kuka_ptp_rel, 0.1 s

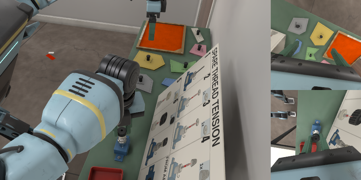R joints 132 31 -94 98 -80 90 -42, 520 -130 94, 1 1 -100, 95 30 1, 26. L joints 145 39 -105 75 108 -96 34, 594 296 179, 0 0 -100, 0 100 0, 110. Torso joints 364. Camera 567 -494 602, -2 72 -69, 100 6 3

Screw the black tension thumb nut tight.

R: PTP_REL {A1 0.16, A2 0.06, A3 -0.26, A4 0.07, A5 0.15, A6 -0.28, A7 11.24}
R: GRIP(15.3)
L: PTP_REL {A1 0.00, A2 0.03, A3 0.00, A4 0.09, A5 -0.01, A6 0.02, A7 0.05}
